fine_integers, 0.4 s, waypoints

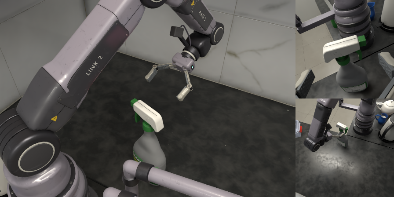R 302 -126 1126, -86 24 -44, 26 97 0, 92. Camera -176 -349 1582, 64 35 -68, 48 -88 0
30223,-12621,112592,-2660,-20186,-1707,9197

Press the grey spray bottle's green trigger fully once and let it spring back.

30128,-12445,111392,-2665,-20166,-1700,7997
